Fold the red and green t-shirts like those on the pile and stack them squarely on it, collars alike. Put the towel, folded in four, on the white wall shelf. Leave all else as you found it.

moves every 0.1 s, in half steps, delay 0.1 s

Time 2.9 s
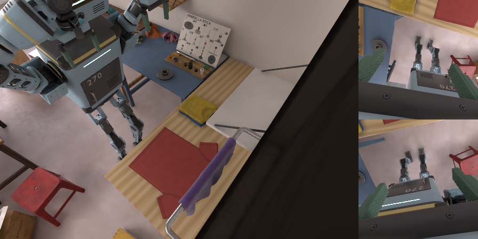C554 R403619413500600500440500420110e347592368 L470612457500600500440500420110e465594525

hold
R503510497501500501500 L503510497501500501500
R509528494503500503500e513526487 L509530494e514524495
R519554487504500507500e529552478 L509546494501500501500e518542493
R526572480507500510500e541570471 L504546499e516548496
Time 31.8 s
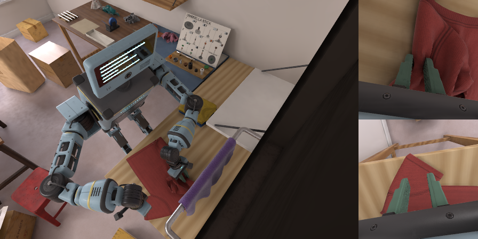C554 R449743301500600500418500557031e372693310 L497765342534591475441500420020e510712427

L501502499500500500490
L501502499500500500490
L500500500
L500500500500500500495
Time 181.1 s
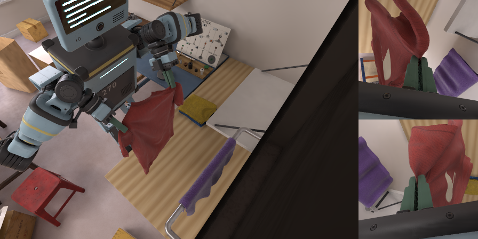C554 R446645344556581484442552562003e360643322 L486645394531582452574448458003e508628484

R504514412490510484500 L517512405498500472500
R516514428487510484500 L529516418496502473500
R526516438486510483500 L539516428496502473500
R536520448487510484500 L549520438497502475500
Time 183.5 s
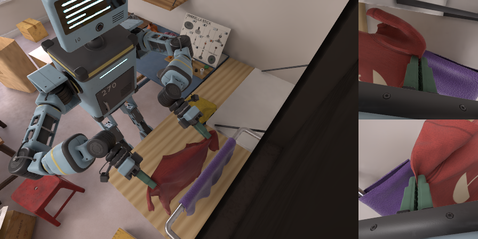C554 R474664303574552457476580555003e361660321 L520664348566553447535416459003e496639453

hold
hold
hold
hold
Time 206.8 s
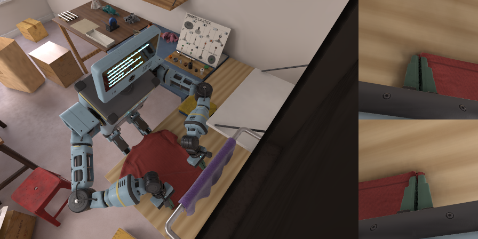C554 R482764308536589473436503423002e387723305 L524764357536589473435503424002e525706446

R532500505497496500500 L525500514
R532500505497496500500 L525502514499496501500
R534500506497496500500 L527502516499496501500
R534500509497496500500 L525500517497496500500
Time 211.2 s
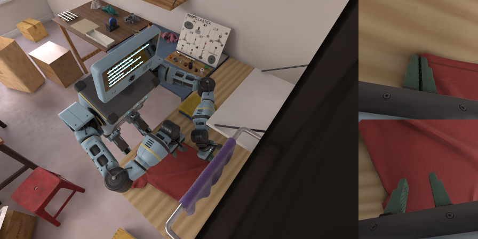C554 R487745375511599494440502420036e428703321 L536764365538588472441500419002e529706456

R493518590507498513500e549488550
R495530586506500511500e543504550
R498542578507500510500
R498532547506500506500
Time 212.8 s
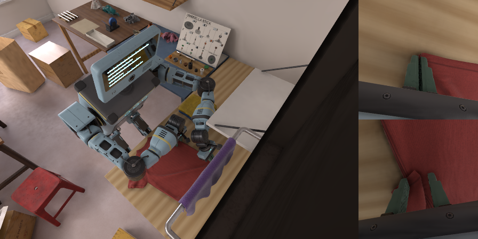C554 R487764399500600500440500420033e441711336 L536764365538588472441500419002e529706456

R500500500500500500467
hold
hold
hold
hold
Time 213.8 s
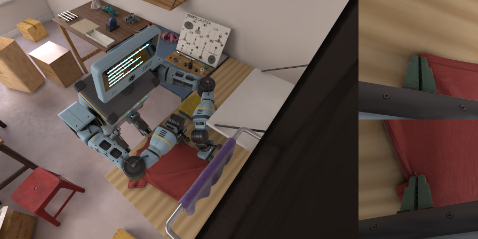C554 R487762399500600501440501420003e441710336 L536764365538588472441500419002e529706456

hold
R500500500
hold
R496490501500504500500 L500496500
R493474504503514500500 L499492499
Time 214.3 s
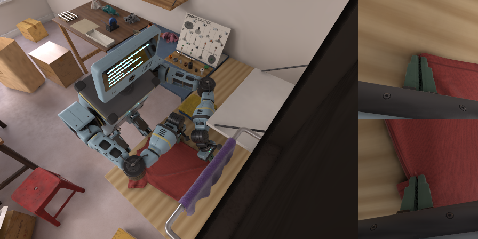C554 R486761399500600500440500420003e442709336 L536764365538588472441500419002e529706456

R490462507504522501500 L497488497501500499500
R487460507504524501500 L497488497503500497500
R486462505504522501500 L497490497501500496500
R484464507506522503500 L499490496501500496500
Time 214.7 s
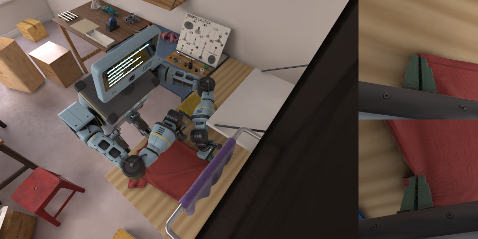C554 R484754401500600503430502429003e441707335 L536762365539588473441501419002e529705455

R484466507506524503500 L497490494
R486468505504524501500 L496490496501498499500
R484468504504522501500 L496492496501498496500
R483470505506522503500 L497492494501500496500
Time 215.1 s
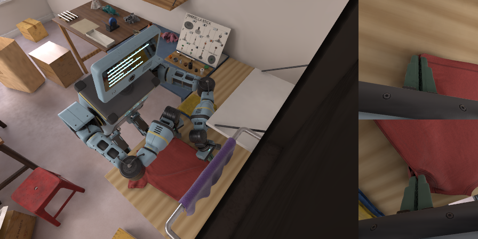C554 R481746402499600507418503442003e441704334 L535760364540588474441503419002e528704454

R482472504507522504500 L497494494503500497500
R480472503510522504500 L497494494504500496500
R477472500508522503500 L496492493504500496500
R476474498508522503500 L496492493501500496500
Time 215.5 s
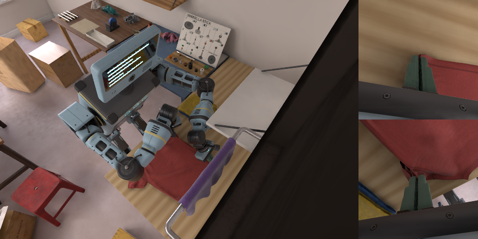C554 R477740402498599512410504457002e439703331 L534758363543587476442507419002e527703451

R475476497507522504500 L497494494501500496500
R475476497508522506500 L497496491504500496500
R472476497510522504500 L497496491504500496500
R470478495510522504500 L497496491501500496500
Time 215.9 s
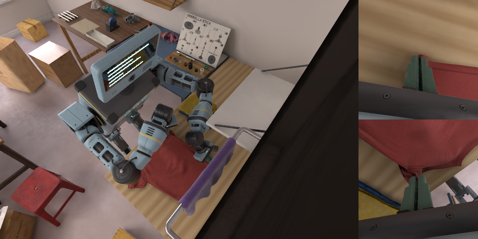C554 R472734402499598517404503473002e436702328 L533757361545587478442510420002e526702448

R475484497507516504500 L499498493501500496500
hold
hold
hold
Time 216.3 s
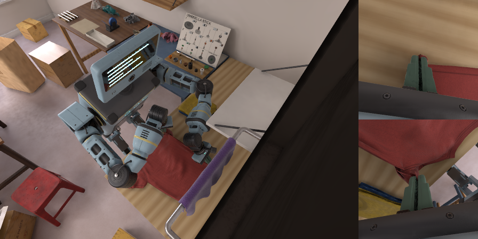C554 R468731400500598522401503485002e432701324 L532756360546586480441513420002e525701446

hold
hold
R508508500499490501500 L511504500497498500500
R520518497494480500500 L514506503494498500500
R527524496494476500500 L514508503494500500500
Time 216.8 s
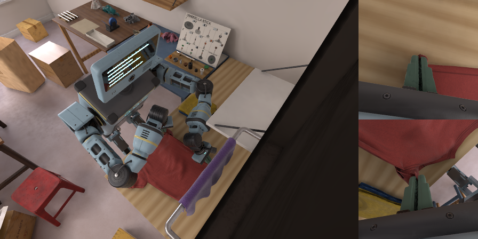C554 R469732400500598521402503483002e433702324 L532756360546587480442512420002e525701446

R527526496493476499500 L511508503496500501500
R526528495493476499500 L510508504497500503500
R524528496494476497500 L508508506497500503500
R525530497494474497500 L508508506494500503500
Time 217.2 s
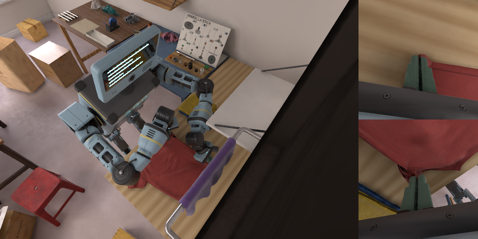C554 R475737399498599515406503466002e436703328 L534757361545587477442509419002e526702449

R524530499492474497500 L507508504
R521532499492476497500 L506508506497498503500
R520532500492478497500 L506508506497498503500
R518532502494478497500 L506508506496500504500
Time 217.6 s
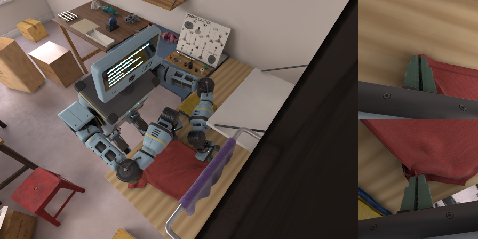C554 R480744399498599510414503450002e438705331 L535759362543587475442506419002e528703451

R517534503496476499500 L503508506
R517536503496476499500 L504510507497500503500
R517536503496476499500 L504510507497500503500
R516536504496478499500 L506510506499500504500
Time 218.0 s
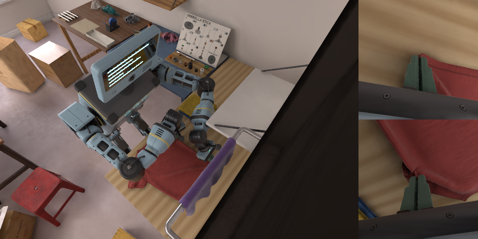C554 R483751399498600506424502436002e440707334 L536761364541587473442502419002e528705454

R514538506494478497500 L504510504499500504500
R513540507494476497500 L506512506
R511538506496478499500 L504512507499500501500
R506524503499486499500 L501508504499500501500
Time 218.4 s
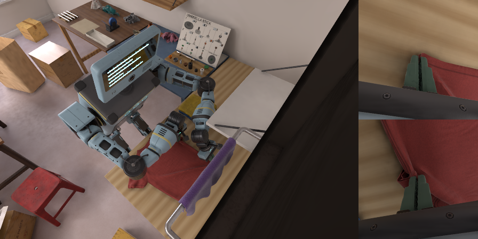C554 R487759400499600501436500423002e442710337 L537763365539588472442500419002e529706456

hold
hold
L500500500
R501500501500500500538
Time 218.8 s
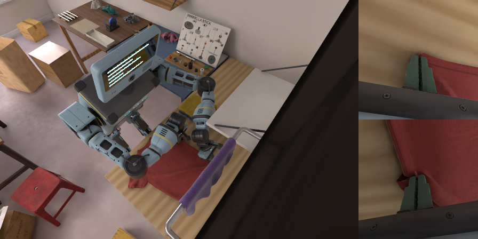C554 R487762401499600501441500419002e442711338 L538764365538588471442499419002e529707457

R501500501499502499500
R500498500
R500488500
R497474500
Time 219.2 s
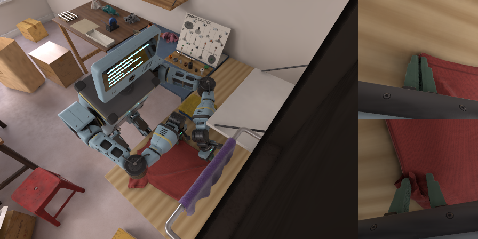C554 R487762401500600500440500420035e442711338 L538764365538588471442499419002e529707457

R489456506
R480448508
R486464505
hold
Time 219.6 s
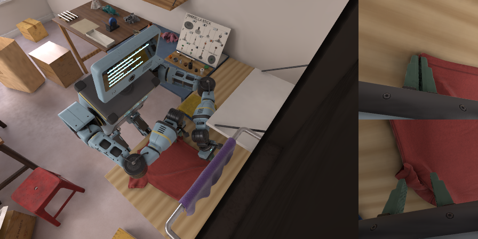C554 R485754402500600500440500420040e443707337 L538764365538588471442499419002e529707457

R500500500
hold
R503500503
R514502511
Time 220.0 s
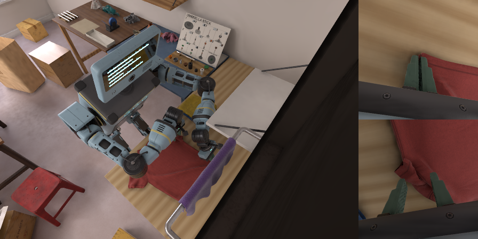C554 R485752402500600500440500420040e443706337 L538764365538588472442499419002e529707457

R527504519
R529506522
R527508522
R522512517
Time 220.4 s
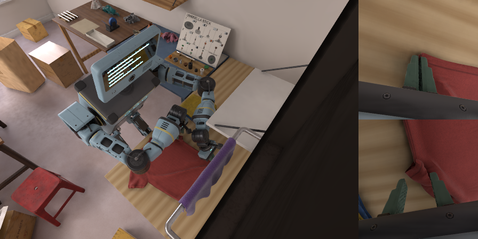C554 R490753406500600500440500420040e446706342 L538764365538588472442499419002e529707457

R517516514
R513524513
R511530511
R507520507
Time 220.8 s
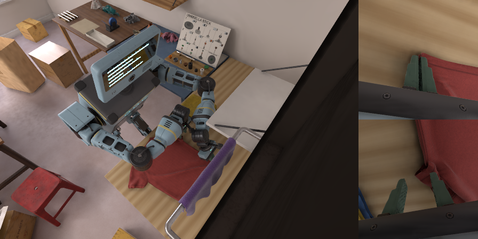C554 R493758409500600500440500420040e448707346 L538764365538588472442499419002e529707457

hold
hold
R500512503
R503522506
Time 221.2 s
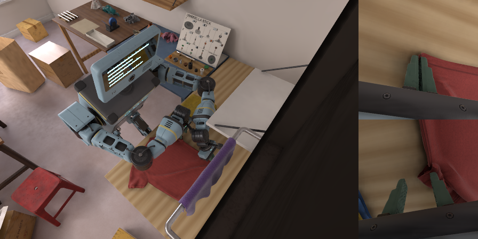C554 R494759410500600500440500420040e448708347 L538764365538588471442499419002e529707457

R503518506
hold
hold
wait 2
R500502500
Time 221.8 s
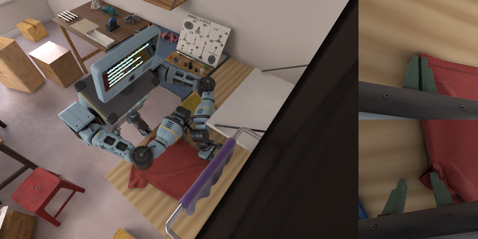C554 R494762411500600500440500420040e449710348 L538764365538588472442499419002e529707457

R500506500
R500512500
R500512500
R500512500
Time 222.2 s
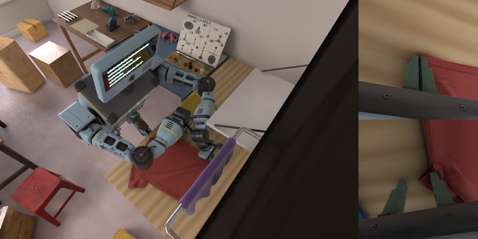C554 R494764411500600500440500420040e448711348 L538764365538588472442499419002e529707457

R500512500
R500512500
R500514500
R500498500
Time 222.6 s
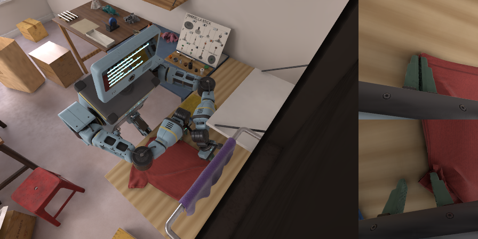C554 R494766411500600500440500420040e448712348 L538764365538588471442499419002e529707457

hold
hold
hold
hold
hold
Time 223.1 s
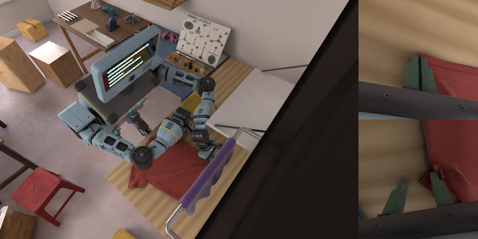C554 R494765411500600500440500420040e448711348 L538764365538588472442499419002e529707457

R500502500
hold
R499504499500500500494
R497504497
R496502496500500500490
R497502494
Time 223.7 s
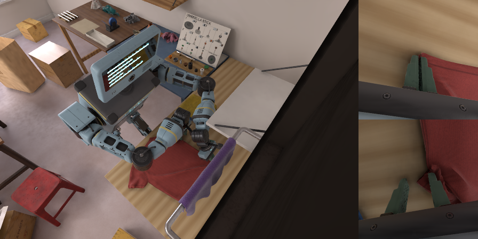C554 R494766410500600500440500420034e448711348 L538764365538588471442499419002e529707457

R497502494501500499494
R496502496
R496502496500500500494
R496502496
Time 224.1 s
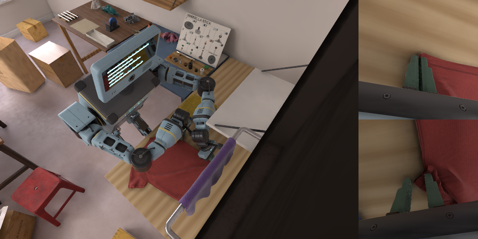C554 R493765409500600500440500420018e447712347 L538764365538588471442499419002e529707457

R496502496500500500491
R497504494500500500491
R497504494500500500497
R496502496
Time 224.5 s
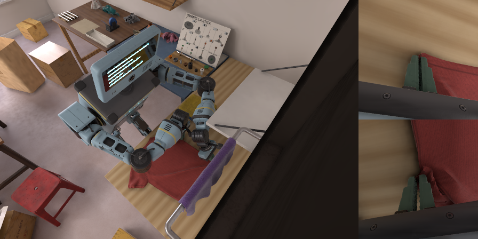C554 R492766408500600500440500420002e447712346 L538764365538588471442499419002e529707457

R496502496
R497502494
R497504494
hold
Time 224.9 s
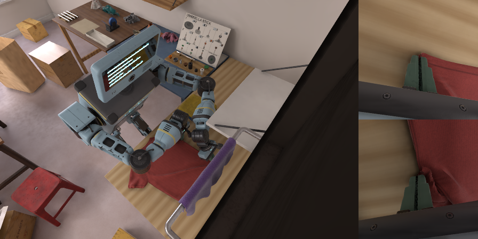C554 R492766407500600500440500420002e446712345 L538764365538588471442499419002e529707457

hold
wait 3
R497488506
R496474513
R496468516503500500500
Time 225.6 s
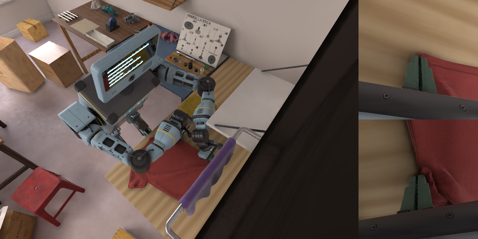C554 R491765407500600500440500420002e446711344 L538764365538588472442499419002e529707457

R493468515504500499500
R491468517507500496500
R493470518507500493500
R491472520507500493500
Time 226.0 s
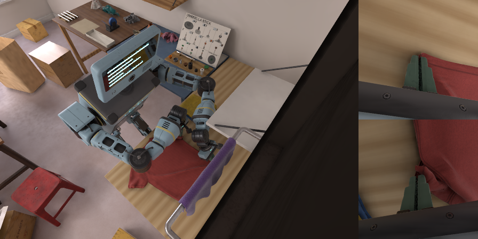C554 R490758411501600503440503420002e447709344 L538764365538588471442499419002e529707457

R491474520507500496500
R494484511
R499494504501500499500
hold
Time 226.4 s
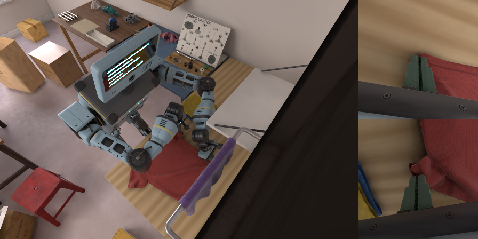C554 R488753414505600507440509420002e447707344 L538764365538588471442499419002e529707457

R500500500
hold
R501498507506500500500
R503498511508500500500
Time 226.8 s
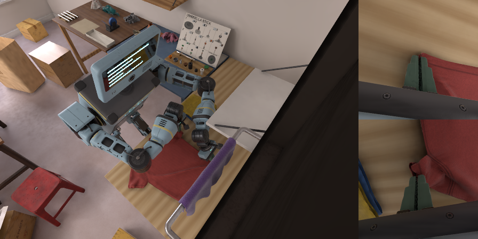C554 R488753415505600508440509420002e447707344 L538764365538588472442499419002e529707457

R503498514511500500500
R504498516511498500500
R504496516511498500500
R504496516511498500500
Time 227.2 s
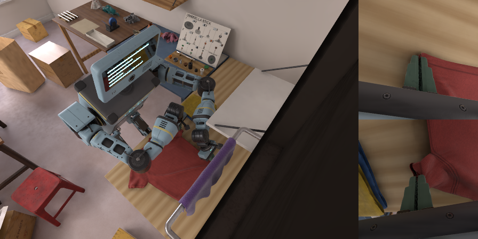C554 R489752418505599516441516421002e446709344 L538764365538588472442499419002e529707457

R504496516511500500500
R505496514511500500500
R505496514510498502500
R504496516511498503500
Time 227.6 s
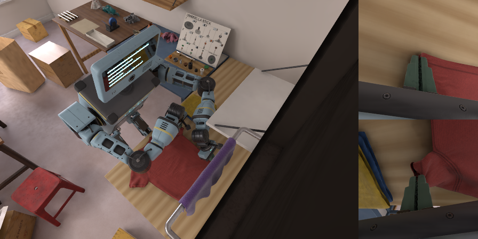C554 R490751421505597524441522422002e446711344 L538764365538588472442499419002e529707457

R504494516511498503500
R504496513510498504500
R501498507506498503500
hold
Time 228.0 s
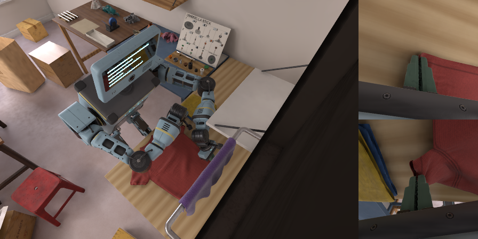C554 R491750424501595531442526423002e446713345 L538764365538588472442499419002e529707457

hold
hold
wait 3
R490472487501500496500 L500484500504500499500
R478444471503500492500 L500468497509500497500
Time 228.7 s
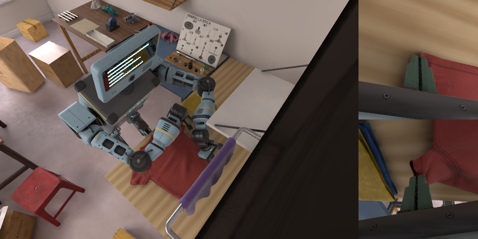C554 R490749424502595531442526423002e446713345 L538764366538588472442500419002e529707457

R468438459504502490500 L494466491509502494500
R462450453506502492500 L492476489509500494500
R458462446506502492500 L489484486509500494500
R457470442504502490500 L489486483507500493500
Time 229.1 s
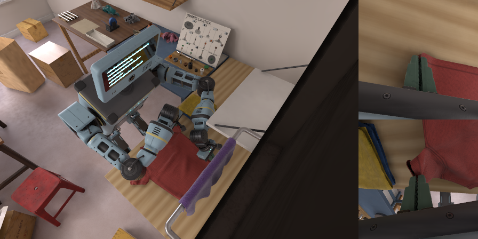C554 R483737414509594534443533424002e440710335 L536758364541588477441507419002e528703453

R454482441504500493500 L487488481507500493500
R453490440504500493500 L486490483509500494500
R454502439506502492500 L486494480509500494500
R454510439506502492500 L485498479507500493500
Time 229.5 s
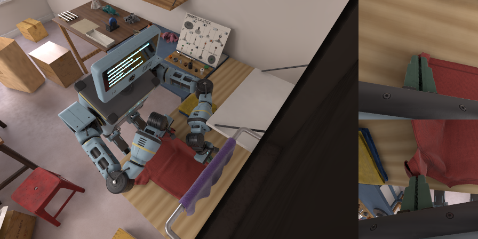C554 R473734401516591537445540426002e428711321 L534755360545587483442514420002e525700446

R455520440504502493500 L485500479507500493500
R457530444504502493500 L485502481509500494500
R460540447503502492500 L486506483509500494500
R464546451503502492500 L489510483510500493500
